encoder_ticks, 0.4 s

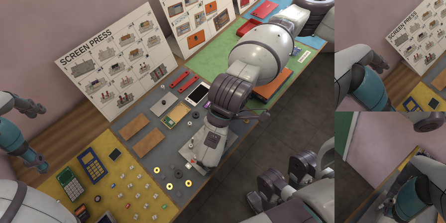R joints 123 -11 -88 104 94 -57 -11, 324 418 58, 0 1 -100, -57 82 1, 3, tips 22 41 153, 24 73 155, 9 55 79. L joints 41 76 52 91 78 -109 -10, 490 770 326, 0 0 -100, -100 0 0, 119, tips 21 14 152, 30 -130 154, 6 -130 154. Torso joints 275. Camera 238 543 648, 47 -12 -88, -43 -90 -10
3450,1918,1047,3229,3119,1404,1919,3,22,41,153,24,73,155,9,55,79,2515,2915,2638,3086,2937,812,1933,119,21,14,152,30,-130,154,6,-130,154,275

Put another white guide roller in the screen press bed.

3444,1916,1049,3221,3133,1397,1900,0,23,49,151,26,64,152,9,55,79,2515,2915,2638,3086,2937,813,1933,119,21,13,152,30,-130,154,6,-130,154,275
